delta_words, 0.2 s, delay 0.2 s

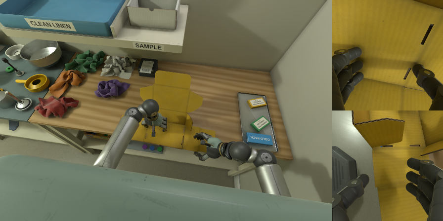R 162 759 249, -51 78 36, 24 -27 93, 59, tips 0 -39 145, 23 38 147, 0 37 147, -23 38 147. L -62 793 375, 3 100 9, -100 3 2, 80, tips 0 50 145, 23 -48 146, 0 -48 147, -23 -48 147. Base. Head 8 59. Camera 814, 0 86 52, 100 0 0

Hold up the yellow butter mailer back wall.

R right 10 up 8 away 37 tipnear 4 ccw 5 tipleft 26 open 1t500500500i500500500m500501501r500501500 L left 1 down 14 near 2 tipaway 1 tipleft 1 close 15t500496501i500507502m500500500r500500500 B500500500
